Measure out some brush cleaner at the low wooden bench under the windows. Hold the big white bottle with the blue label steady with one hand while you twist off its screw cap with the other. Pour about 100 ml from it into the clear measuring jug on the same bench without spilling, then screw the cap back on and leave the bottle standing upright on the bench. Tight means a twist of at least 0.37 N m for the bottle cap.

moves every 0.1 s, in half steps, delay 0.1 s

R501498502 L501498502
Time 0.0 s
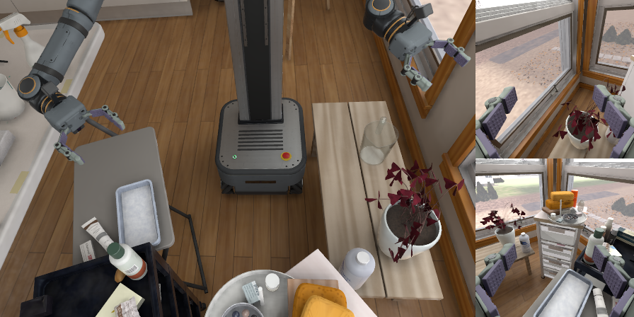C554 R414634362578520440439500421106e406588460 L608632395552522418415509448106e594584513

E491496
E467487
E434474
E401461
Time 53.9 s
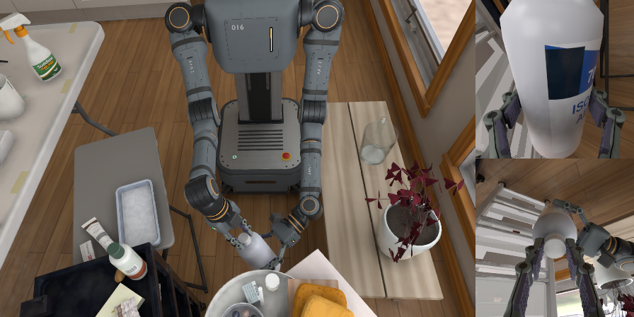C554 R485715337534593487568485572032e459680424 L493746331424530442450530581079e545704442

R499502502549634482500
R499502502549634482500
R499502502549634482500
R501502503549634482500
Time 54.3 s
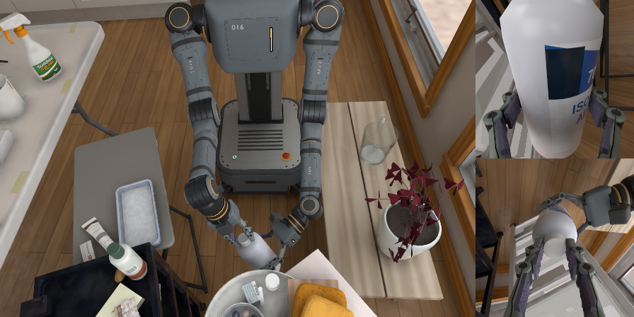C554 R485716337534593487594465500032e458680424 L493746331424530442450530581079e545704442

R500502504549634482500
R500502504549634482500
R500502504549634482500
R501502503550634480500
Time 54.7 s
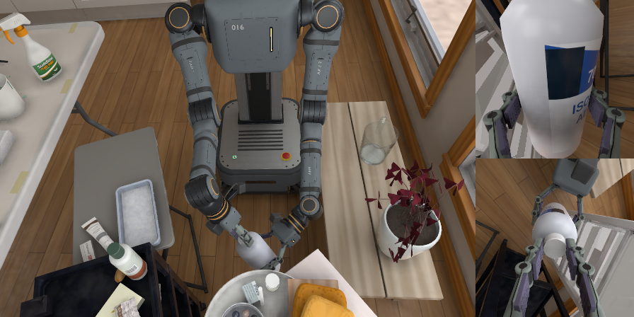C554 R485716337534593486561467428032e459681424 L493746331424530442450530581079e545704442

R501500503550634480500
R500500504550634480500
R500500504550634480500
R502500505550634480500
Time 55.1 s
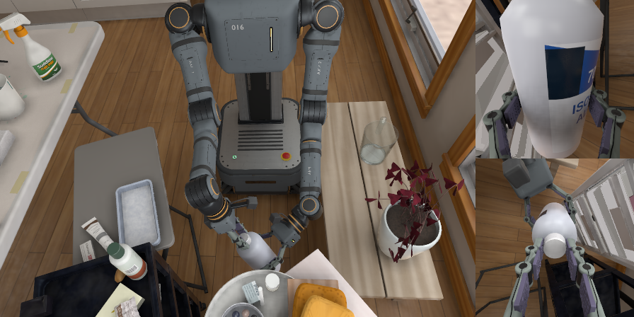C554 R484716337534593486490489401032e459681424 L493746331424531442450530581079e545704442

R503500503550634480500
R503500503550634480500
R503500503547626481512
R503500503534592486500
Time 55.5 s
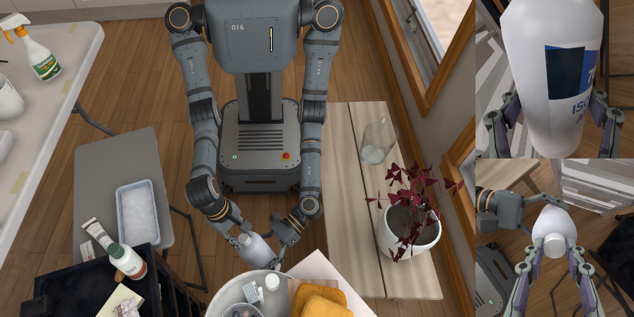C554 R485716337533593487425517436032e459681424 L493746331425531442450530581079e545704442

hold
R501498503
R499496502498498499500
R499496502485460505500
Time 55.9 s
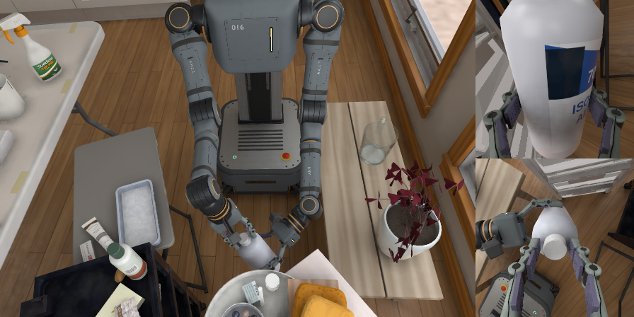C554 R485716338534593487414525455045e459681424 L493746331424530442450530581079e545704442

R499498502470420509500
R499498502459390515500
R499498502455378518500
R499496502453374519500
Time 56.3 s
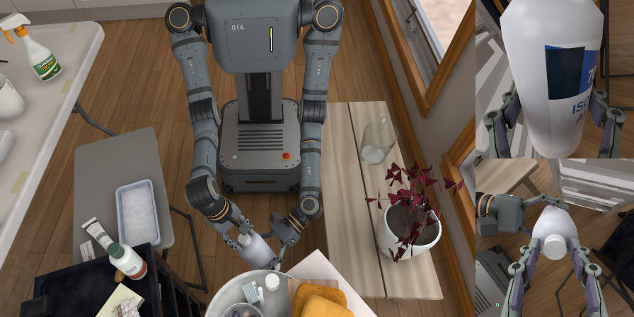C554 R485717337534593487448507415045e459681424 L493746331424530442450530581079e545704442

R499496502455378518500
R499496502469412513500
R499498502482452506500
hold
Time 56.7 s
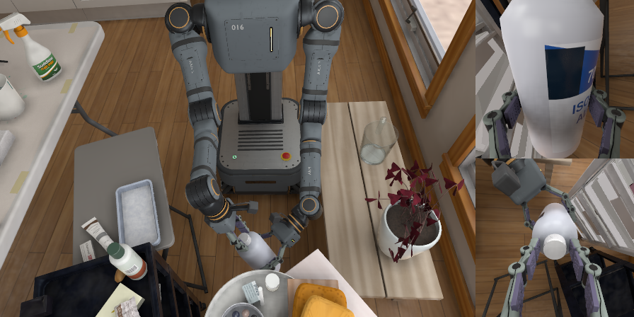C554 R485716337534593487501486401045e459681424 L493746331424530442450530581079e545704442

R499498502497496501476
hold
R499496502500500500500
hold
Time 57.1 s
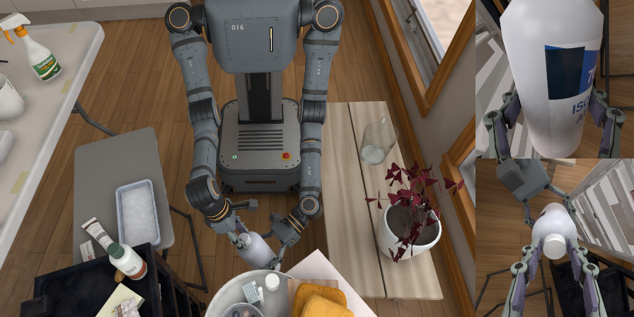C554 R485716337534593487503485401034e459681424 L493746331424530442450530581079e545704442

hold
hold
R501498503500502500500
R501498503505518498500
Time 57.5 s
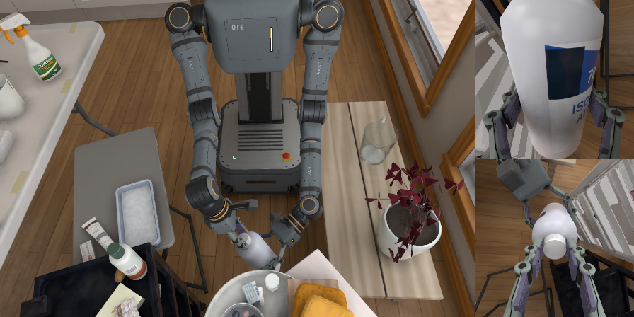C554 R485716337534593487502485401033e459681424 L493746331424530442450530581079e545704442

R501498503513534495500
R501498503518548493500
R499498502519552491500
R500498504519554491500
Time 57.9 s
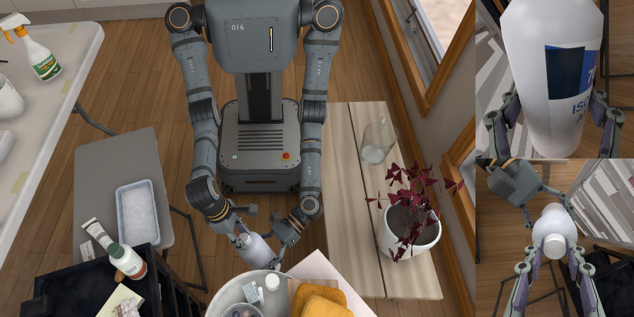C554 R485717337534593487480494402033e459681424 L493746331424530442450530581079e545704442

R500498504519556491500
R500496504520556493500
R501496503520554493500
R501496503514538493500
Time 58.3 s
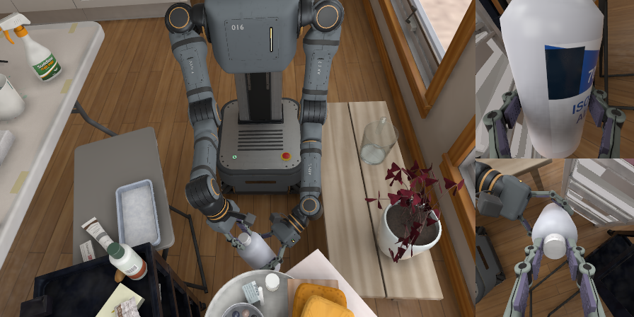C554 R485716338534593487451505413033e459681424 L493746332424531443451530582079e546704441

R499498502509522495500
R499498502
hold
hold
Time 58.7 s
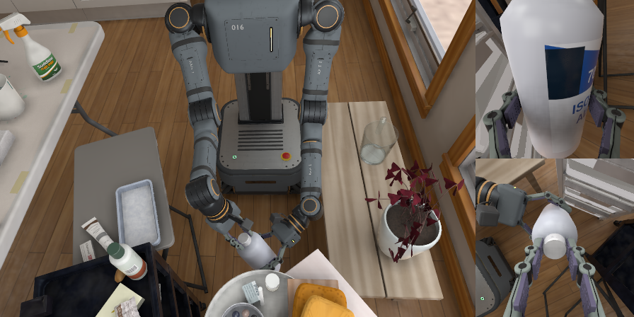C554 R485717337534593487444509417033e459681424 L493746332424531444451530582079e546704441

hold
hold
R501498503501504498515
hold
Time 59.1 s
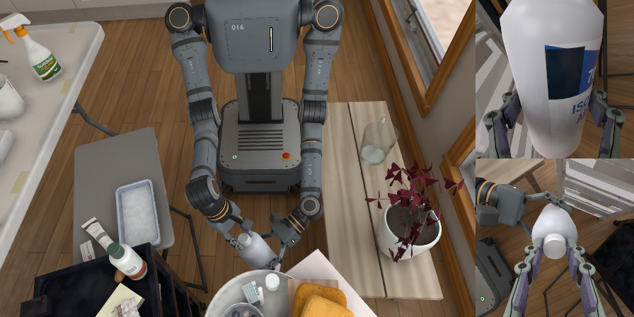C554 R485717337534593487444508417035e459681424 L493746332424531443451530582079e546704441

hold
R499496502
hold
hold
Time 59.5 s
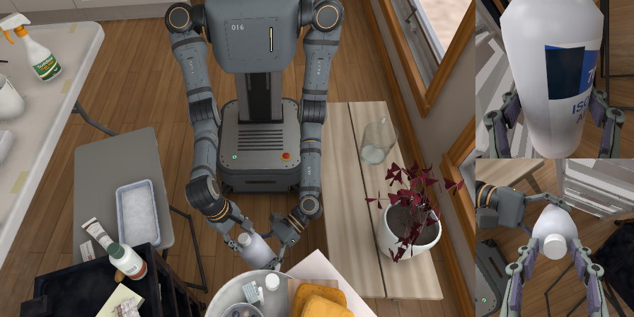C554 R485717337534593487443509418049e459681424 L493746331424530442450530581079e545704442

R497490503
R493476506
R485458509
R480442511
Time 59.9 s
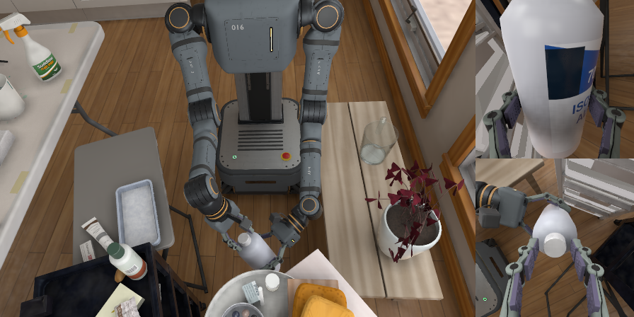C554 R484714338534593487443509418049e458681424 L493746331424530442450530581079e545704442

R476436511
R478440510
R483454508
R491472505
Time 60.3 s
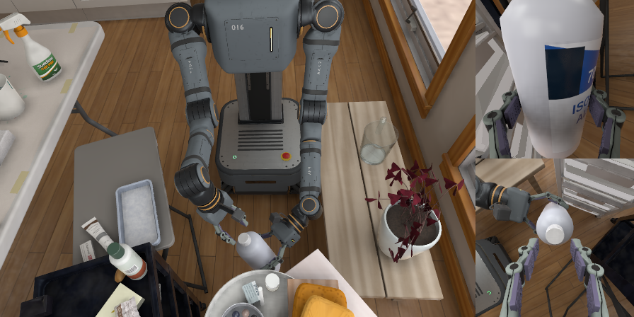C554 R480704339534593486443509418049e457680423 L493746331424530442450530581079e545704442

hold
hold
hold
L510496502499494502500
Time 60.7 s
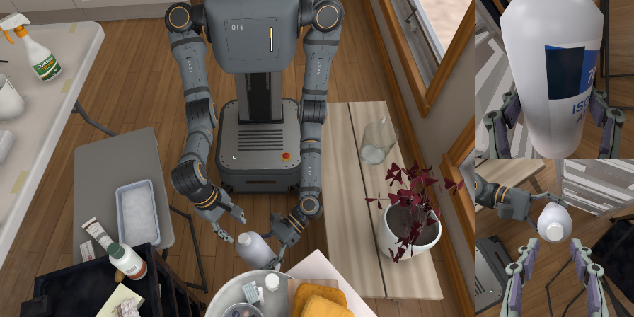C554 R480703339534593487443509418049e456679423 L493746331424530442450530581079e545704442

L523498501501486503500
L542498503502476505500
L559496503501468507500
L572496509501460509500
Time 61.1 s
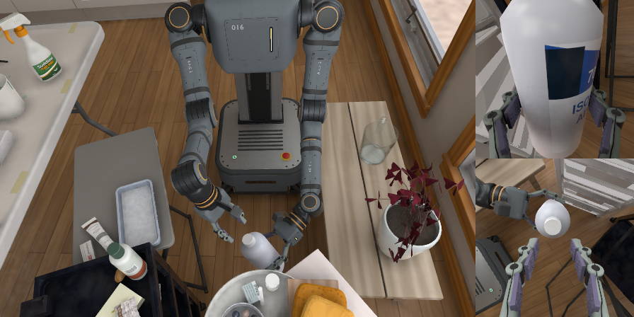C554 R480703339534593487443509418049e456679423 L499747332431529434441528575079e546707447

L582496511500456511500
L588494513500454511500
L592492513499452513500
L593492511499452513500
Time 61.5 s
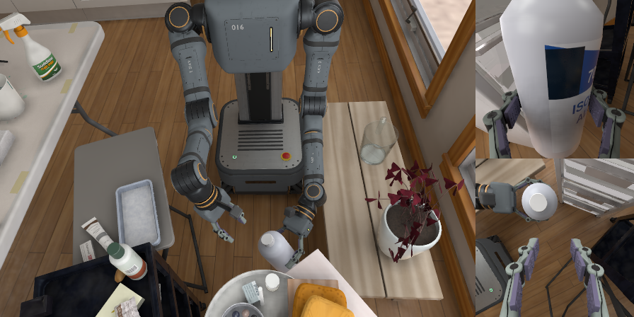C554 R480703339534593487443509418049e456679423 L513746333447526419422524558079e549712458

L596492510499450513500
L597492506497450512500
L598492500497452512500
L599494492495452511500
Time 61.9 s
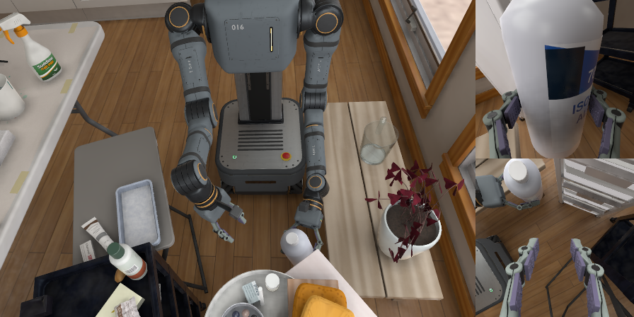C554 R480703339534593487443509418049e456679423 L529746334470523407408518534079e551714466

L598496483495452513500
L598500474493450512500
L599504466493452512500
L600508460491452511500
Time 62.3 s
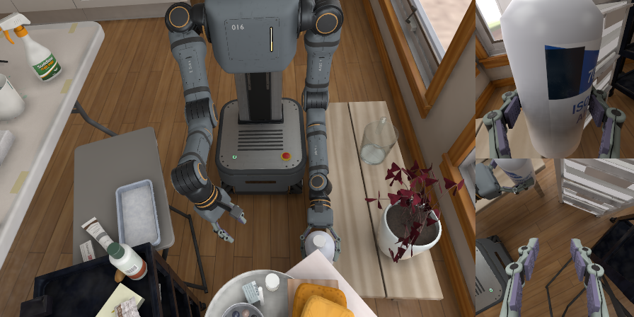C554 R480703339534593487443509418049e456679423 L545746331494518402401511508079e552714465

L600516460490452513500
L594520462488454512500
L588526466489458511500
L574530475492466509500
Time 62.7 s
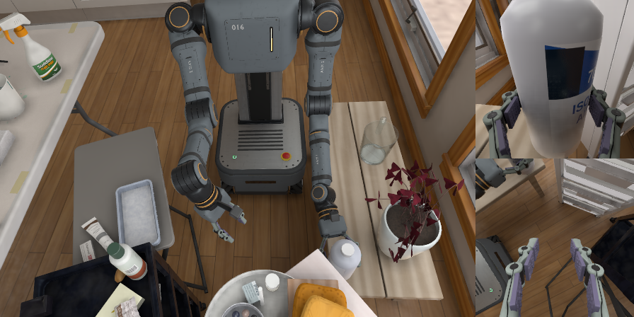C554 R480703339534593487443509418049e456679423 L560749324518513402402504482079e553711455

L555534482493474506500
L534532491496484505500
L517528496
L504522500
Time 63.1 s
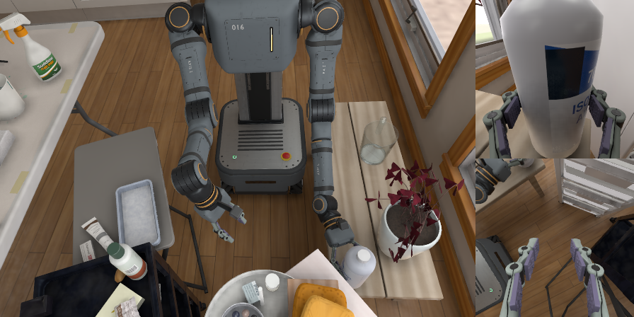C554 R480703339534593487443509418049e457680423 L568755322529510405404500471079e554707445

L499516502
L499508502
L499504502
hold
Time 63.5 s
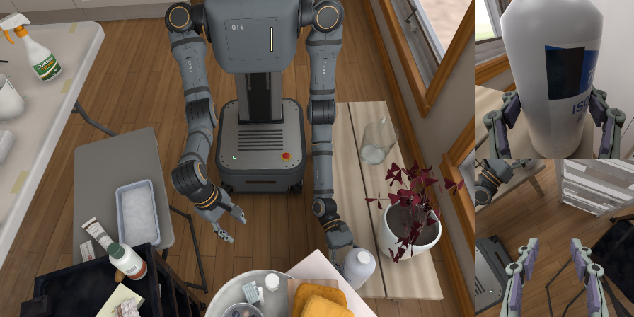C554 R480703339534593487443509418049e456679423 L568758322529510405404500471079e553705442

hold
hold
hold
L499500502500500500526
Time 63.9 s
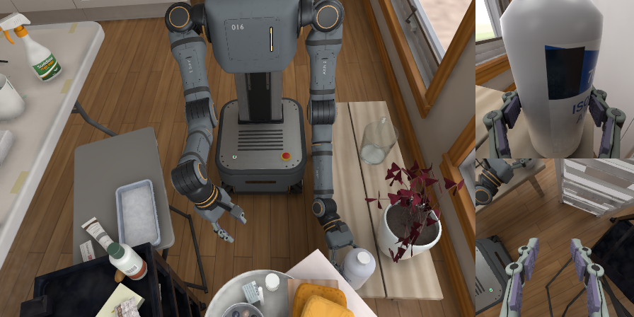C554 R480703340534593487443509418049e456679423 L568758322529510405404500471079e553705442

hold
hold
hold
hold
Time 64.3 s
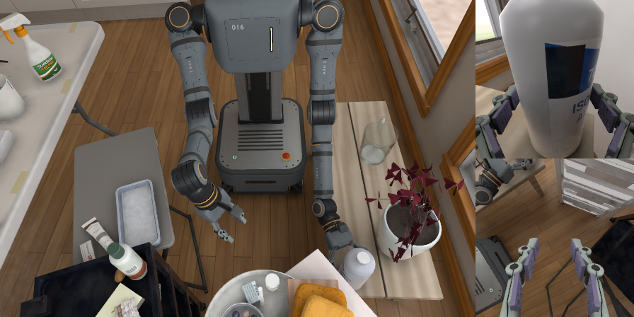C554 R480703339534593487443509418049e456679423 L568759322529510405404500471106e553704441

hold
L500498506
L496498516
L489496530
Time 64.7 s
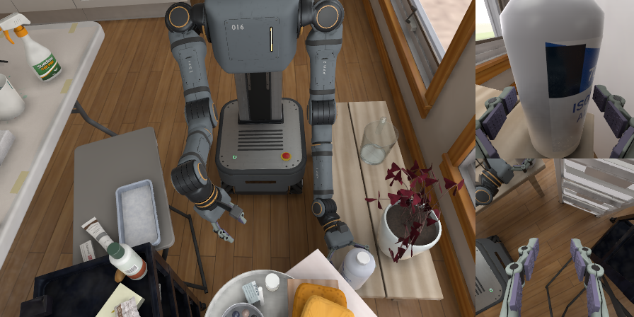C554 R480703339534593487443509418049e456679423 L568759322529510405404500471106e553705442

L484492548
L480488563
L476482577
L473476589496502500500
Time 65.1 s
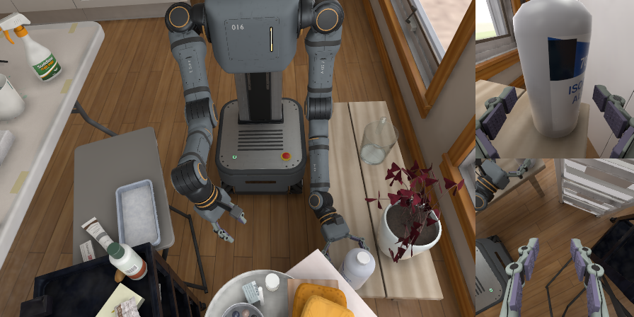C554 R480703340534593487443509418049e456679423 L565758331529511405404500471106e552711456

L477472597
L480468600492506499500
L484464600492506499500
L486462600490508498500
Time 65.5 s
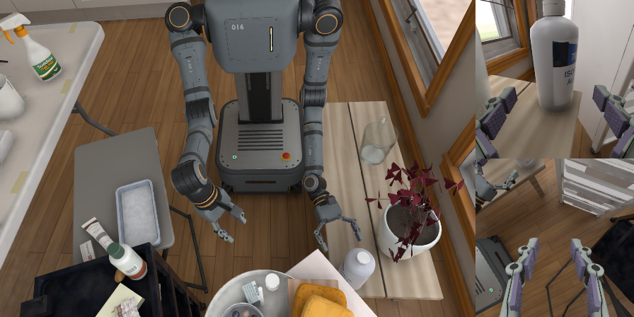C554 R480703340534593487443509418049e456679423 L561754347527509404404499473106e551715476

L488460601491508496500
L489460597491508496500
L490460591491508496500
L491464577492508499500
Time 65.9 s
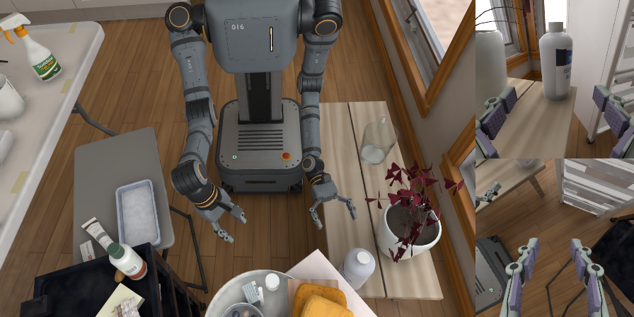C554 R480703340534593487443509418049e456679423 L559747363522505403403500477106e551714494

L493470562
L495478542496504498500
L497486523496502498500
L498492510
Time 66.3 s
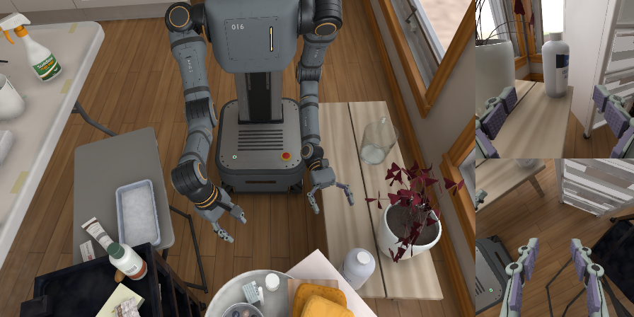C554 R480703340534593487443509418049e456679423 L558744371520503402402500480106e551712502

hold
hold
hold
hold
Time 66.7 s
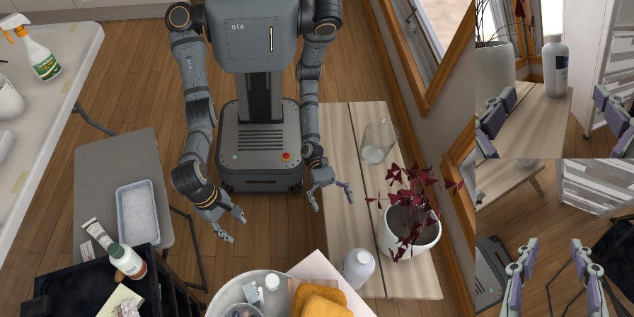C554 R480703340534593487443509418049e456679423 L558743372520502402402500480106e551712503

hold
L502500501
hold
hold
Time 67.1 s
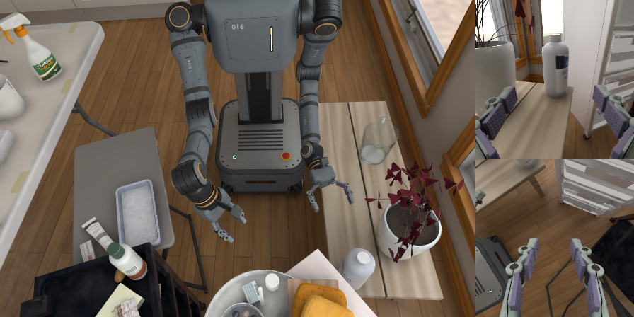C554 R480703340534593487443509418049e456679423 L558744372520502402402500480106e551712503

hold
hold
hold
hold
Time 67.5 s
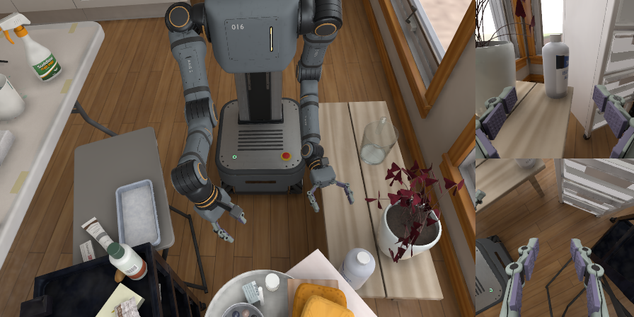C554 R480703340534593487443509418049e456679423 L558744372520502402402500480106e551712503

hold
hold
hold
hold
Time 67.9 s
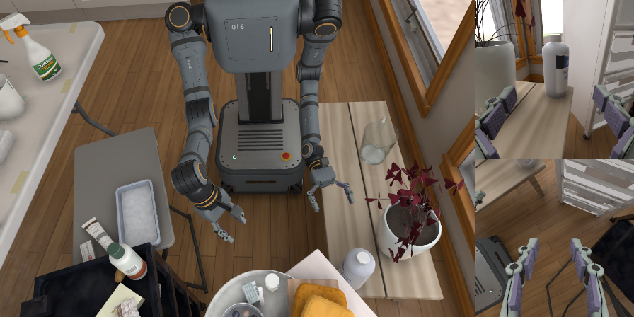C554 R480703340534593487443509418049e456679423 L558744372520502402402500480106e551712503

hold
hold
hold
hold
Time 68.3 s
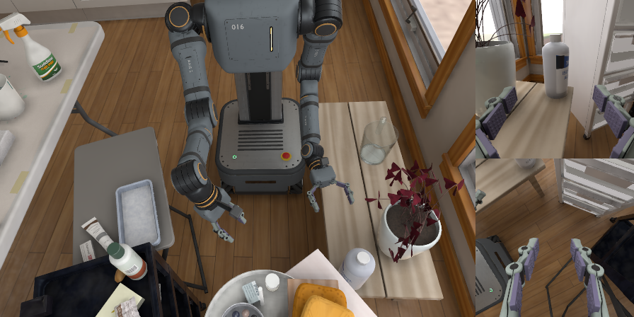C554 R480703340534593487443509418049e456679423 L558744372520502402402500480106e551712503

hold
hold
hold
hold
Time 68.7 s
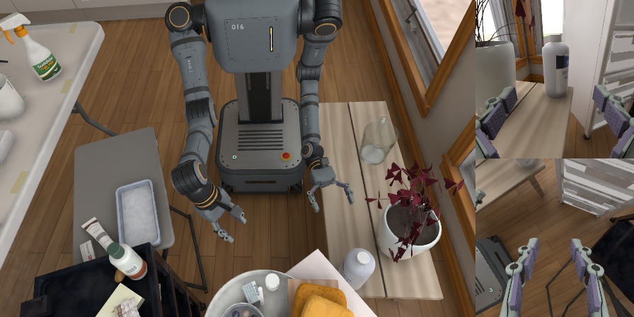C554 R480703340534593487443509418049e456679423 L558744372520502402402500480106e551712503

done
